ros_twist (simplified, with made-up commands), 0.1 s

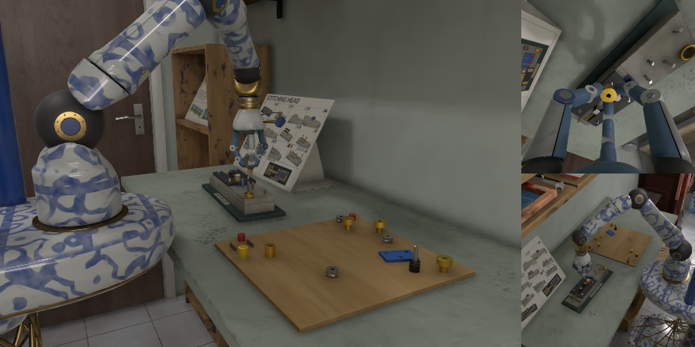R 503 235 105, 1 -1 -100, -98 -20 -1, 19, tips 0 -17 147, 16 10 147, -15 9 146. Base. Camera 39 -784 351, 42 87 -24, 90 -44 -1

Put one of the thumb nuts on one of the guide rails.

twist: {linear: {x: -0.017, y: -0.006, z: -0.016}, angular: {x: 0.00, y: 0.00, z: 0.00}}
gripper: {position: 0.005}
thumb: {thumb_x: 0.000, thumb_y: 0.000, thumb_z: 0.000}
index: {index_x: 0.000, index_y: 0.000, index_z: 0.000}
middle: {middle_x: 0.000, middle_y: 0.000, middle_z: 0.000}
cmd_vel: {linear: {x: 0.000, y: 0.000}, angular: {z: 0.00}}
